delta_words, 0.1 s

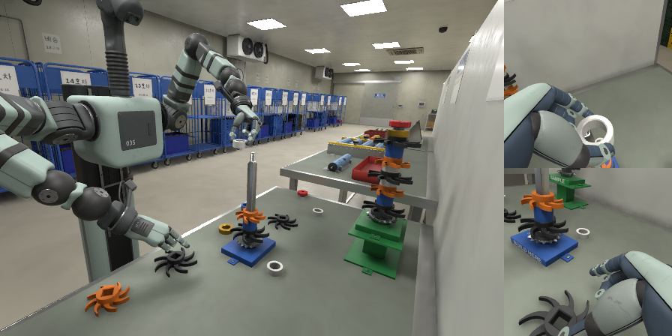R -195 355 550, 22 78 58, 93 1 -37, 60, tips 13 -10 103, 12 88 104, 5 36 62, -9 34 56. L -27 109 655, -32 79 -53, -86 -1 50, 22, tips 13 -16 104, 13 -64 105, 5 -37 53, -9 -36 47. Base. Camera 437, 1 27 96, 100 -4 0

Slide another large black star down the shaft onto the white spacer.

R left 19 down 8 near 5 ccw 2 close 1t500500500i500502499m500500500r500500500 L right 33 up 3 near 8 tipaway 0 close 15t501484496i501515497m500500500r500500500 B500500500
